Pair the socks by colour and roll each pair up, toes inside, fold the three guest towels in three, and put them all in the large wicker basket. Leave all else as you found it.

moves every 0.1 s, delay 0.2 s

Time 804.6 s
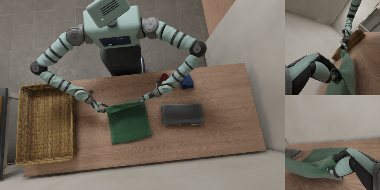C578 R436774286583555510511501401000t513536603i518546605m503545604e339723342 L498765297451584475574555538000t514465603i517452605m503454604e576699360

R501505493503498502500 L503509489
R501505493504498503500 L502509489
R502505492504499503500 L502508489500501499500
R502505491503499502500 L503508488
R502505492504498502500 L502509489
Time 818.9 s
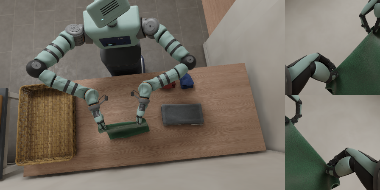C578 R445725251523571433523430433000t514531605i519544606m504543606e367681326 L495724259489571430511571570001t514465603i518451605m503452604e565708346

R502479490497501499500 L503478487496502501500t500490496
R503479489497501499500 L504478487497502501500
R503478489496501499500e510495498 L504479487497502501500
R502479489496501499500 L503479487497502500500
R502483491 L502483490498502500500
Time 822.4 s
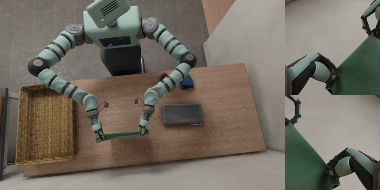C578 R447708240522564427519423439000t514531605i519544606m504543606e372676325 L498707246483564425514577562001t515465603i518451605m503452604e563701345

R501500484 L502500484498500500500
R501500481498500499500e513507492 L501500481498500500500
R501500483e512507493 L501501482
R501500487 L502501486499499500500
R500500491499500500500 L501501491
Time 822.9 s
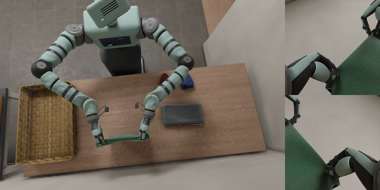C578 R448708232523563425518422440000t514531605i519544606m504543606e377679322 L498708238482562424514578561001t515465603i518451605m503452604e558703341

R500500495 L500500494
R500502499 L500502498
R500503502 L500503502e498502499
R499505506500500500500 L500506506500499500500e500502500
R499507510501500500500 L499508510501499499500e502504501
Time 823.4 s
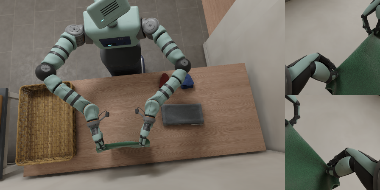C578 R449710228523562425518422440000t514531605i519544606m504543606e379682321 L499710233483562423514578561001t515465603i518451605m503452604e556704339

R498510512502500501500 L498509513502499499500
R498510514502500501500 L498509514502500500500
R498511515502500501500 L498511515503500500500
R498510516503500501500 L499510516503499499500
R498509516503500500500e497498502 L499509516503499499500
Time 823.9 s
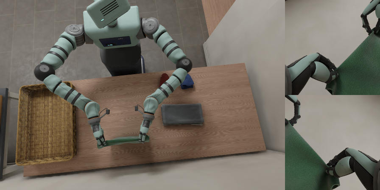C578 R448715233522564427519423438000t514531605i519544606m504543606e375683322 L498715239484564425513577563001t515465603i518451605m503452604e560707341

R499508516503500501500 L498509516503499499500
R499508516504500501500 L498508517504499499500
R498507517504500501500 L498507517504500499500
R498507518504500501500 L498507518504500499500e505496505
R498507519505500501500 L498507519505499499500e503495504
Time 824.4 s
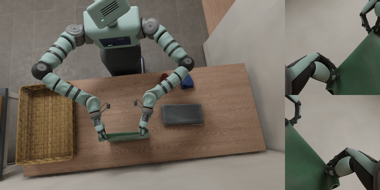C578 R447721242521569431520428434000t514531605i519544606m504543606e372681323 L498721247487569429513572568001t515465603i518451605m503452604e563707344

R497507519505500502500 L498507519505499499500e504497504
R498508519505500502500 L498507519505499499500e503498503
R498508519505500502500 L498508519505499499500e503498503
R498507519505500501500 L498507519505499499500
R498508519505500501500 L498508519506499499500
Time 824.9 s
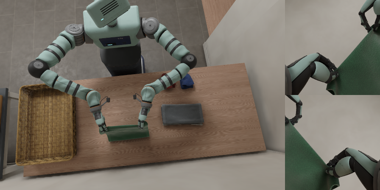C578 R446727252519576437522435428000t514531605i519544606m504543606e370679325 L497726257489575435513566574001t515465603i518451605m503452604e566705347

R498508519505500502500 L498508519506499499500
R498508520506500502500 L498508520505499499500
R498509520506499502500 L498509520505500499500
R498509520506499502500e500497502 L498509520506500499500
R498509520506500501500e500496502 L498509520506499499500
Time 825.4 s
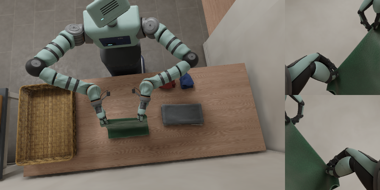C578 R445732263517582445524443421000t514531605i519544606m504543606e368678327 L496732268491582443513558581001t515465603i518451605m503452604e568705349

R498509520506500501500e500496502 L498510520506499499500
R498509520506499502500 L498510520507500499500
R498509520506499502500 L498509520506500499500
R498509520505500502500 L498508520506500499500e500496501
R498509519505500502500 L498509519506500499500e500494501
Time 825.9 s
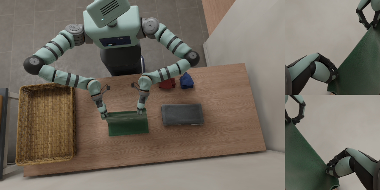C578 R444739273515588455526453416000t514530605i519544606m504543605e367676328 L495739279493588453513548587001t515466603i518451605m503453604e569705350

R498509519506499502500 L498508519506500499500e501498501
R498508519506499502500 L498508519506500499500
R498508519506499502500 L498508518506500499500
R498508518506500502500 L498507518506500499500
R498508518506500502500 L498508518506500499500
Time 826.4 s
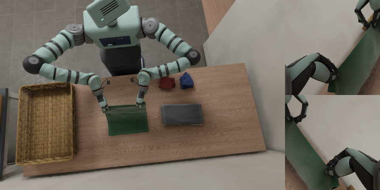C578 R443744284512593464529463412000t514530605i519544606m504543605e367675329 L494745289495593463514538592001t515466603i518451605m503453604e570703351

R498507518505499502500 L498508518506500499500m500503499
R498507518505499502500e502497500 L498508518506500499500
R498508518506500501500e503496500 L498507518506500499500
R498507517506500501500 L498507517505500499500
R499505514504499502500 L499505514504500499500t500488495
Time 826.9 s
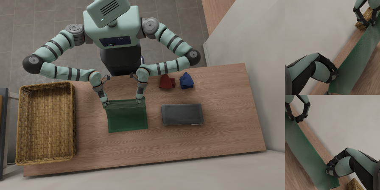C578 R442750294509596474531473409000t514530605i519544606m504542605e368674329 L493750299496596473514527595001t515466603i518451605m503453604e570703351

R499503510503499502500 L499503510504500499500
R499501506 L499501506
hold
hold
hold
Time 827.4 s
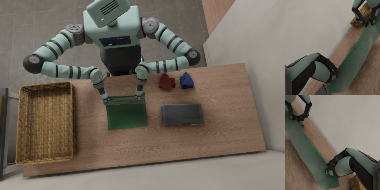C578 R441752299507598480532479407000t514530605i519544606m504542605e368674329 L492753304497598479515521597001t514466603i518451605m503453604e569703351

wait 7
R500500497502500500500 L500499497502500500500
R500500492504501501500 L501500492503500500500
R500501488506501502500 L501501488505500499500
R501502485507500502500 L501502485507500499500
R502503484506500502500 L501503483507500499500
